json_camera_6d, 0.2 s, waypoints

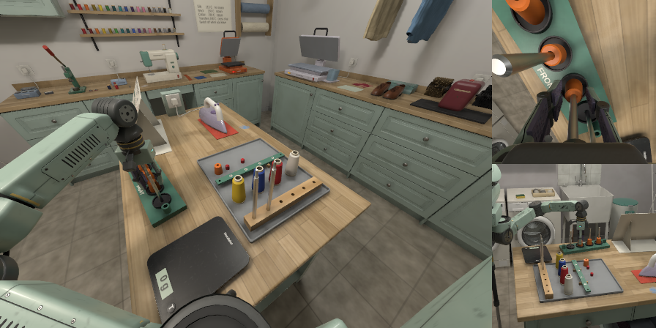R -328 59 569, 0 77 64, 97 -15 19, 42. Base. Head -24 40. Camera 1356, 0 -77 -64
{"arm": {"position": [-0.328, 0.059, 0.569], "rotation": [-0.243, -0.622, 0.744, 0.970, -0.153, 0.188], "gripper": 0.042}, "base": [0.000, 0.000, 0.000], "head": [-0.416, 0.697]}

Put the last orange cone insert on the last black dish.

{"arm": {"position": [-0.328, 0.047, 0.560], "rotation": [-0.242, -0.622, 0.745, 0.970, -0.153, 0.187], "gripper": 0.046}, "base": [0.000, 0.000, 0.000], "head": [-0.414, 0.696]}
